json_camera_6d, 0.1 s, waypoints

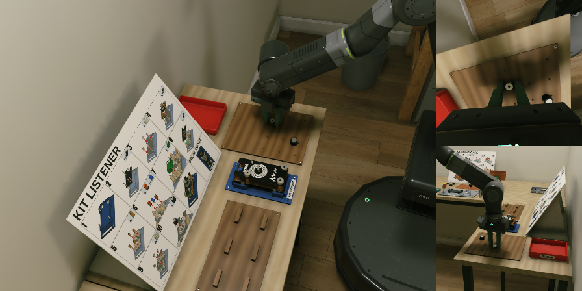R 156 -75 1303, 8 63 78, 88 33 -35, 24. Camera 995, -8 -62 -78
{"arm": {"position": [0.156, -0.075, 1.303], "rotation": [0.473, -0.708, 0.524, 0.878, 0.326, -0.351], "gripper": 0.024}}

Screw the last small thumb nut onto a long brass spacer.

{"arm": {"position": [0.156, -0.075, 1.303], "rotation": [0.473, -0.708, 0.524, 0.878, 0.327, -0.350], "gripper": 0.004}}
